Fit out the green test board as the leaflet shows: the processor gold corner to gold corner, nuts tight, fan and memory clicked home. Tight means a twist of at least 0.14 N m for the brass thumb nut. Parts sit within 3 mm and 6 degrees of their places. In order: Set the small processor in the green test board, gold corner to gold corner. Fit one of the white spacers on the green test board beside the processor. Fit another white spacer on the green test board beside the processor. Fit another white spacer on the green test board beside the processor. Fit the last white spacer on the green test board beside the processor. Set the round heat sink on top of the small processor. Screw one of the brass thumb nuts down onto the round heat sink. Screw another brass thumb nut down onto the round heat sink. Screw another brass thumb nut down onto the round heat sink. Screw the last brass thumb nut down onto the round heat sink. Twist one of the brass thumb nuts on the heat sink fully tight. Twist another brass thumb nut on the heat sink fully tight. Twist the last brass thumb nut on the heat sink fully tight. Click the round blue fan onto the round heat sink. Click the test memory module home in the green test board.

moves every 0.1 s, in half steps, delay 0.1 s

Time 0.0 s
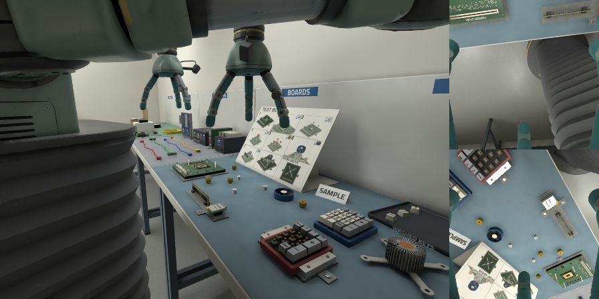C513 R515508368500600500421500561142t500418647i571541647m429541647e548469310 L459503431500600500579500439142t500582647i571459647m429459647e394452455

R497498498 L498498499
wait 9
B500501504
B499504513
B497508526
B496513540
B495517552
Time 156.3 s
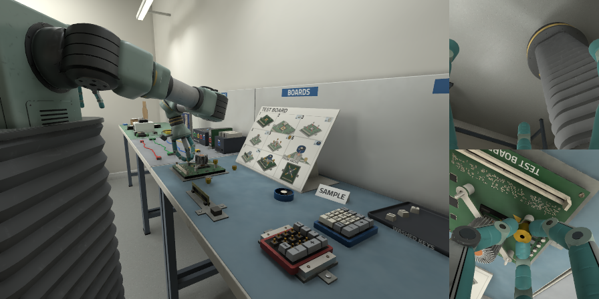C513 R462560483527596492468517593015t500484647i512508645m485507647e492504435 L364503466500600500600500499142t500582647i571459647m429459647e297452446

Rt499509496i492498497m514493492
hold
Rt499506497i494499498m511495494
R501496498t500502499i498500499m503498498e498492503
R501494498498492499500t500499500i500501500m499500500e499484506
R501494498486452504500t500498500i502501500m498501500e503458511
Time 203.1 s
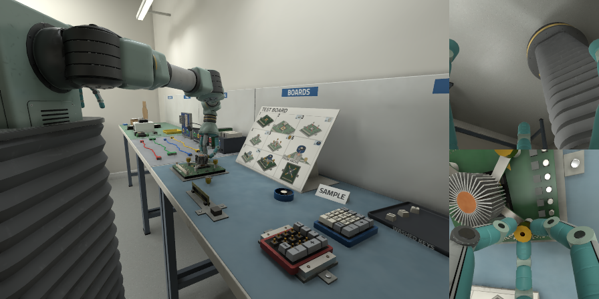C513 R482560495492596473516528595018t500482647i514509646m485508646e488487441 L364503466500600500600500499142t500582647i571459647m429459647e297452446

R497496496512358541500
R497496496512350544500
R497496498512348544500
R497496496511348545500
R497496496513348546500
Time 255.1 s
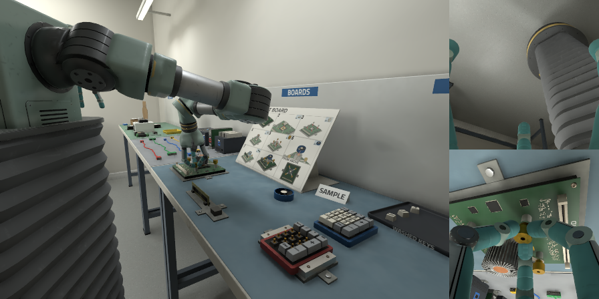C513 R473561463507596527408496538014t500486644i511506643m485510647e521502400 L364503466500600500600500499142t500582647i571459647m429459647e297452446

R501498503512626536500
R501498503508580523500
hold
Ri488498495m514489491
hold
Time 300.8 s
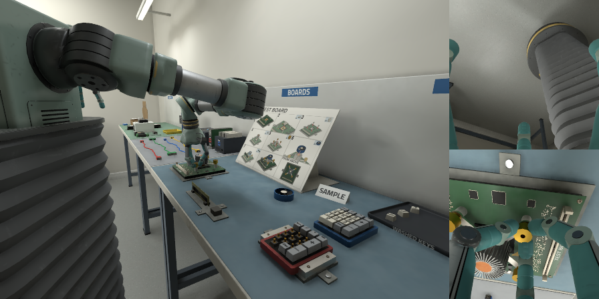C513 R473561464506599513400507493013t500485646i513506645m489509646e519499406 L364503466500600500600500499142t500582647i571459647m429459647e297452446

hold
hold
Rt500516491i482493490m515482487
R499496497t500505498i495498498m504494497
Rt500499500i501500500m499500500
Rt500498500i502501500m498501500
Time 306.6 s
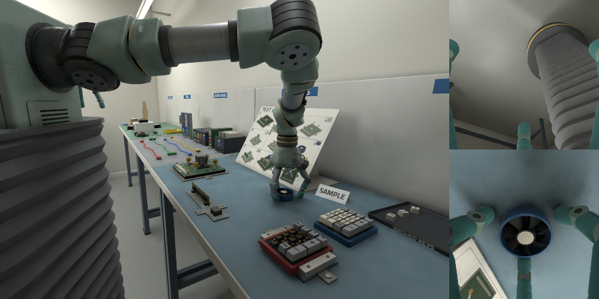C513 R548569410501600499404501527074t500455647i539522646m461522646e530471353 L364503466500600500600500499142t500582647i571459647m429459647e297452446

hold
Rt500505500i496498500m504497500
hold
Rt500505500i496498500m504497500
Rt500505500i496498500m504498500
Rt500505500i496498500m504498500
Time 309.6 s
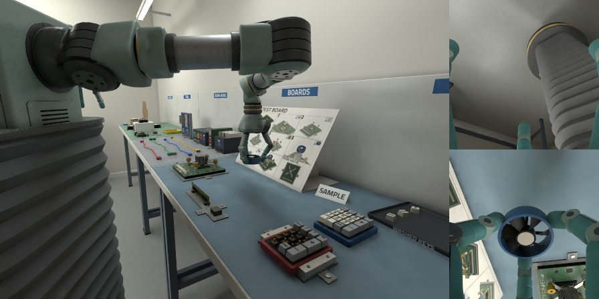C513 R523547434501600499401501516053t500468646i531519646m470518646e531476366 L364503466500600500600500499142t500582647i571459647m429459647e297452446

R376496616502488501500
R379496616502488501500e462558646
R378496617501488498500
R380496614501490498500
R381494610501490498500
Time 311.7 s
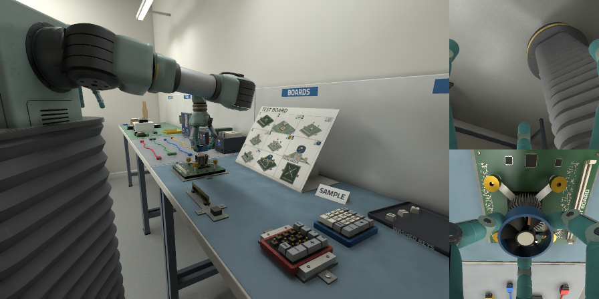C513 R478547479501600499400501501053t500468646i530519646m470518646e512494418 L364503466500600500600500499142t500582647i571459647m429459647e297452446

R499510497
R499512497
R497512496
R498512499
R498512499
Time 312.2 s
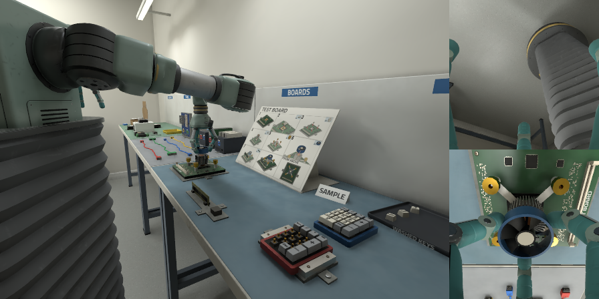C513 R478550479500600499400500501053t500468646i530519646m470518646e512495418 L364503466500600500600500499142t500582647i571459647m429459647e297452446

R498512499
R497512498
R497512496
R497512496
R499512497
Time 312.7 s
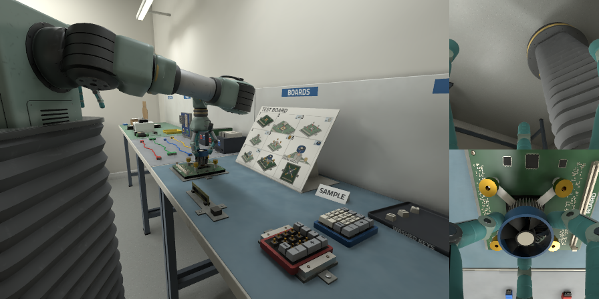C513 R478553479500600499400500501053t500468646i530519646m470518646e512497418 L364503466500600500600500499142t500582647i571459647m429459647e297452446

R498510499
R498512499
R499512497
R499516497498500499500
R499520497
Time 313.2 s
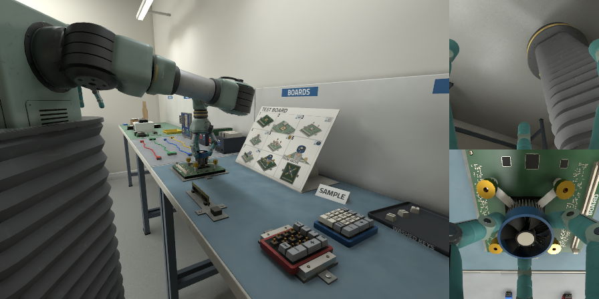C513 R478554479500600500400500501053t500468646i531518646m470518646e512498418 L364503465500600500600500499142t500582647i571459647m429459647e297452446

R499526497
R499530497
R499534497
R499536497
R502500501500500500500
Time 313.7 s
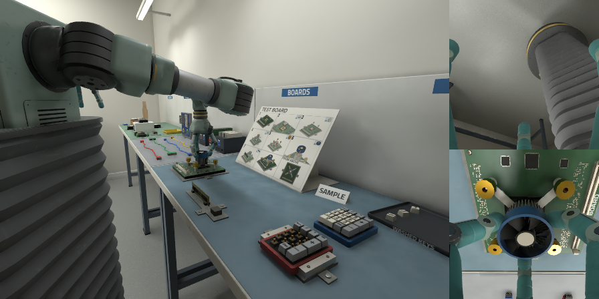C513 R477555479500600500400500501052t500467645i531518645m471518645e511498418 L363503465500600500600500499142t500582647i571459647m429459647e297452446

R501498498
hold
R501500498
hold
hold
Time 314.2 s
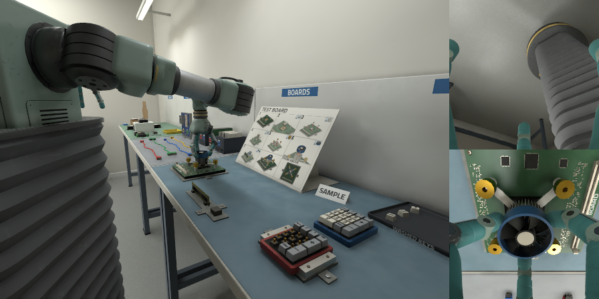C513 R477554479500600499400500501052t500467645i531518646m471518645e511498418 L364503466500600500600500499142t500582647i571459647m429459647e297452446

R501496498498498499500
R501492498
R501490498
R501490498500500500500
hold
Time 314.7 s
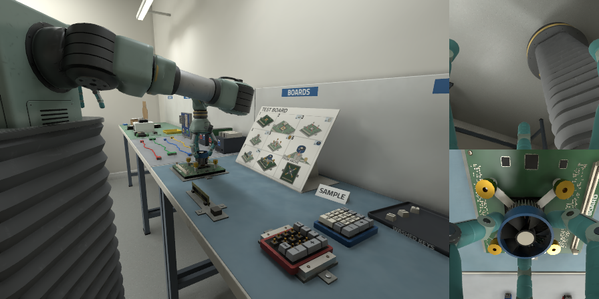C513 R478554479500600498400500500052t500467645i531518646m471518645e511497418 L364503466500600500600500499142t500582647i571459647m429459647e297452446

hold
R497496496
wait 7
Rt500522492i472483487m528484487
Rt500507498i491495498m509495498
Rt500499500i501500500m499500500
Rt500498500i502501500m499501500
Rt500497500i502501500m498501500
Rt500496500i503502500m497502500
Rt500494500i504502500m495503500
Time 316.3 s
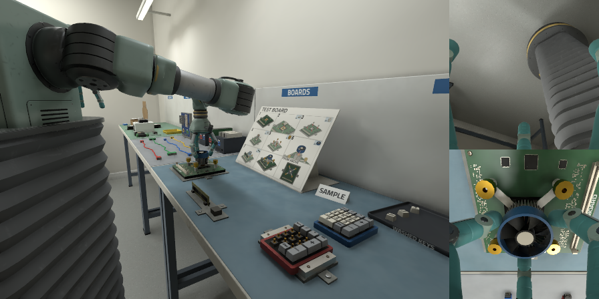C513 R478554479500600499400500501059t500464646i533519646m467519646e512497418 L364503466500600500600500499142t500582647i571459647m429459647e297452446

R498498499
hold
Rt500498501m499500501
R498494499
R499484497
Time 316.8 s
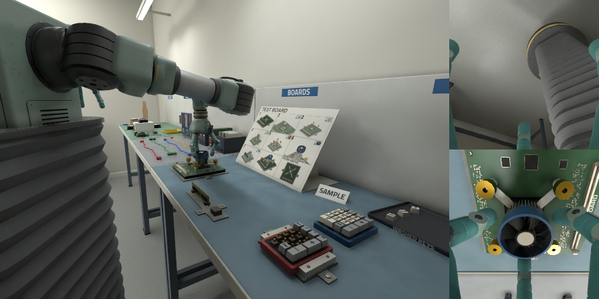C513 R478554479500600498400500501069t500458646i537521646m463522646e511497418 L364503466500600500600500499142t500582647i571459647m429459647e297452446

R499470497
R499456497
R499448497
R499450497
R499460497
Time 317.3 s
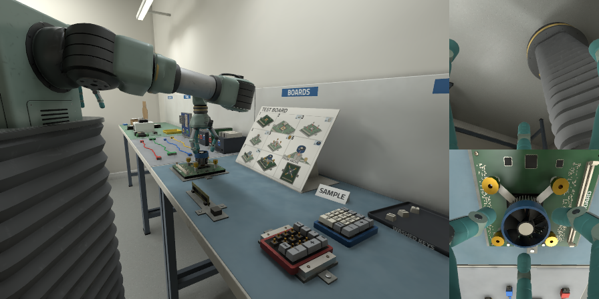C513 R478548479500600499400500500070t500457647i537521646m463521647e512495418 L364503466500600500600500499142t500582647i571459647m429459647e297452446

R498474499
hold
R498492499
hold
hold
R497496496t500501500m501499500
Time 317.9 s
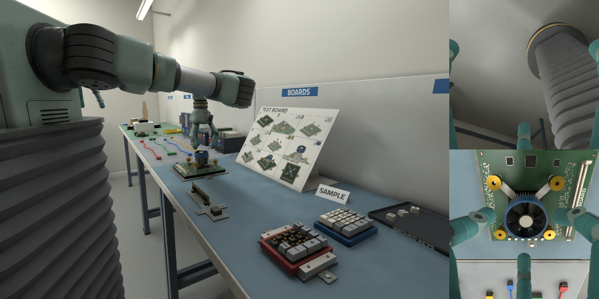C513 R478545479500600498400500501070t500457647i537521646m463521647e512492419 L364503466500600500600500499142t500582647i571459647m429459647e297452446

R497494496t500509500i492496501m508495500
R498490495t500512500i490494501m511494500
R499486493t500512500i490494500m511494500
R501484489t500513500i489493500m511494500
R503484483t500512500i489494500m511494500
R503486479t500508497i489494496m511494496
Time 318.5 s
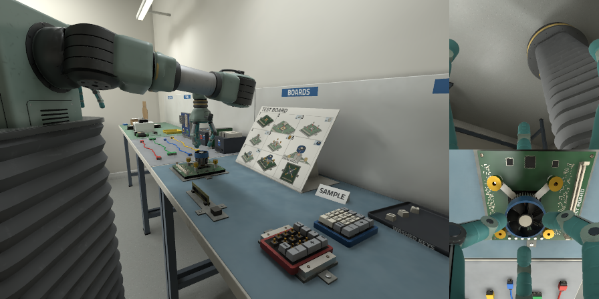C513 R478543479500600498400500501042t500472647i526515647m475515647e512492418 L364503466500600500600500499142t500582647i571459647m429459647e297452446

R502488476t500503500i497498500m503498500
R503490474t500507497i492495496m508495496
R504492472t500517493i480488489m520488489
R506492473500496500500t500503499i496498498m504498498
R504492472500476500500t500493503i507504504m493504504
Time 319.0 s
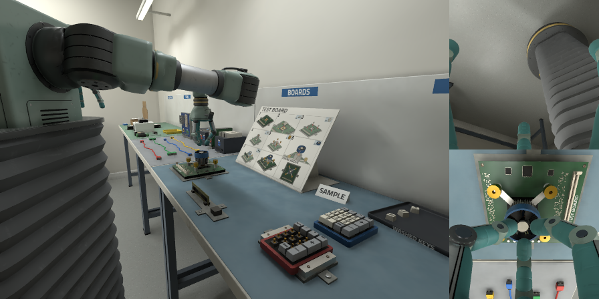C513 R479542475500600499400500500009t500487643i511506642m490506643e515491415 L364503466500600500600500499142t500582647i571459647m429459647e297452446

R504494472500452500500t500490505
R504494472500424500500
R504494472502404501500
R504496472502392501500
R504496472502388501500
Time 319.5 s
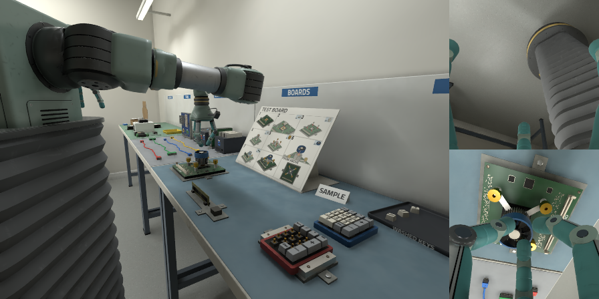C513 R480541470501600499405500469023t500480647i517510646m483509646e518489411 L364503466500600500600500499142t500582647i571459647m429459647e297452446

R503496474500392500500
R504496477500400500500
R502496480500414500500
R503498483500430500500
R501496487500446500500
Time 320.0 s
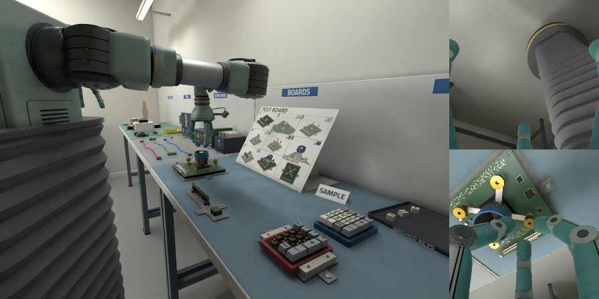C513 R481541466501600500446500416024t500480647i517510646m483510646e520485407 L364503466500600500600500499142t500582647i571459647m429459647e297452446

R500496488500458500500
hold
R498496495
hold
R499496497500498500500
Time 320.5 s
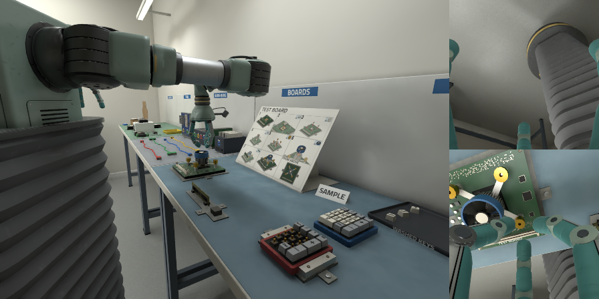C513 R482541464500600500470500405024t500480647i517510646m483510646e521484406 L364503466500600500600500499142t500582647i571459647m429459647e297452446

hold
hold
hold
B499500500
B491502500
B476504500
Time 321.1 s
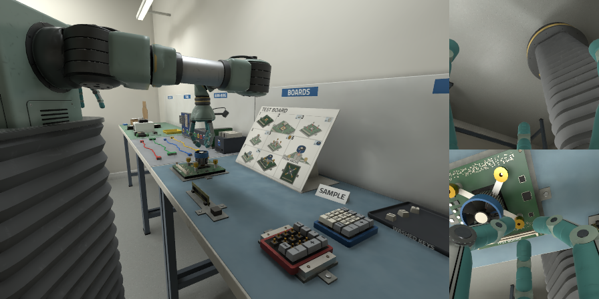C513 R482541464500600500471500404024t500480647i517510646m483510646e521484406 L364503466500600500600500499142t500582647i571459647m429459647e297452446

B460507500
B453508501
B454508501
B465506501
B482503500
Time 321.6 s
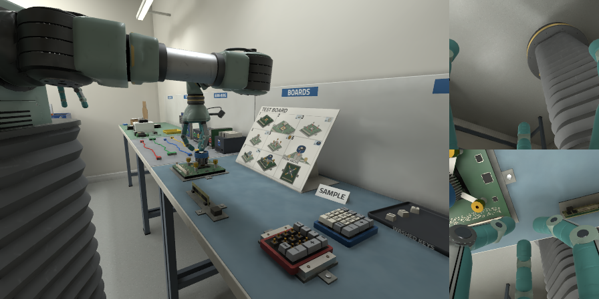C513 R478539442501600501471501404024t500480647i517510646m483510646e518484387 L360501443500600501600500499142t500582647i571459647m429459647e293452428

R501510519
hold
hold
hold
hold
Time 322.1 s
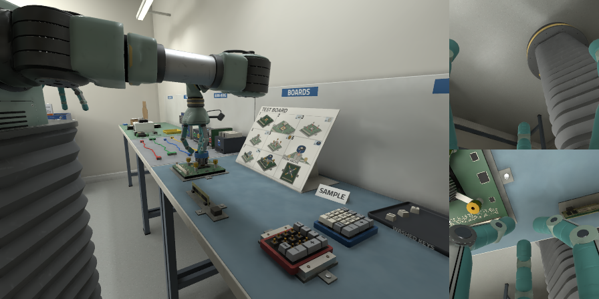C513 R478542444500600499471499404024t500480647i517510646m483510646e517484384 L360504446500600499600500500142t500582647i571459647m429459647e293453424

hold
hold
hold
hold
hold
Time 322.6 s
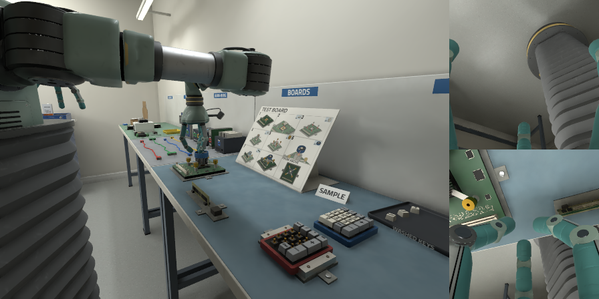C513 R477541442500600500471500404024t500480647i517510646m483510646e517484384 L360503443500600500600500500142t500582647i571459647m429459647e293452423

hold
hold
hold
R498496492500488500500
R499498486501472498500
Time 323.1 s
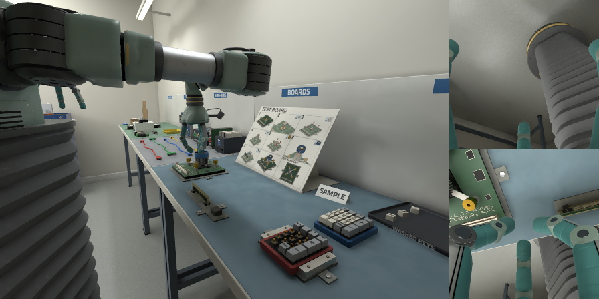C513 R477541441500600500471500404024t500480647i517510646m483510646e517484384 L360503443500600500600500500142t500582647i571459647m429459647e293452423

R498498474501452498500
R499498465502434497500
R499496456500418496500
R500496450500404496500
R500498447498396495500
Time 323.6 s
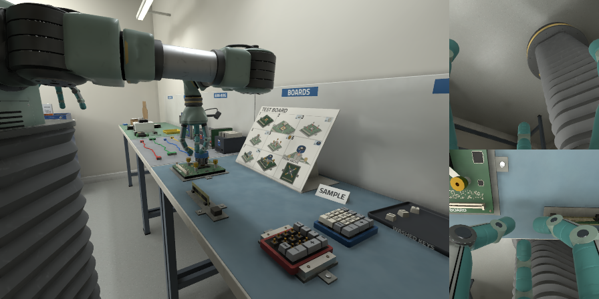C513 R478541437502600501507501400024t500480647i517510646m483510646e519483380 L360503443500600500600500500142t500582647i571459647m429459647e293452423

R501498445498392495500
R501500445499392493500
R501500445499392493500
R499504444498392492500
R499506444497390494500
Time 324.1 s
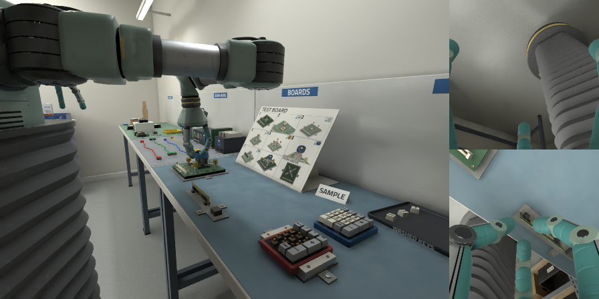C513 R478541427505600503570499428024t500480647i517510646m483510646e522481373 L360503443500600500600500500142t500582647i571459647m429459647e293452423

R499512444495390493500
R500516447493390492500
R498524453494390490500
R500530459494392490500
R500532468493402492500
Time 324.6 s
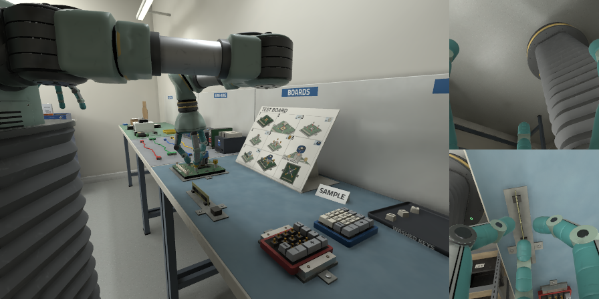C513 R479545417508600505599492492024t500480647i517510646m483510646e524480366 L360503443500600500600500500142t500582647i571459647m429459647e293452423

R499530477495416493500
R497526485494432494500
R498520492496448495500
R498514495497462496500
R497510496499474497500
